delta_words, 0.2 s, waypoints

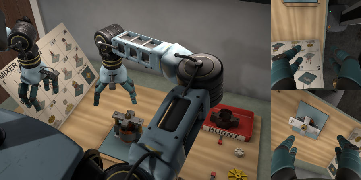R -75 575 656, 0 100 0, -100 0 -5, 108, tips 18 -62 132, 19 63 132, -19 63 132, -19 -63 132. L -314 565 654, 1 100 0, -39 1 -92, 74, tips 18 45 131, 19 -45 131, -19 -45 131, -19 45 131. Base. Camera 780, -1 64 77, 100 1 0

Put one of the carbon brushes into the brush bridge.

R right 13 near 7 close 16t500508499i500490499m500491499r500509499 L right 0 open 1t500500500i500500500m500500500 B500499500
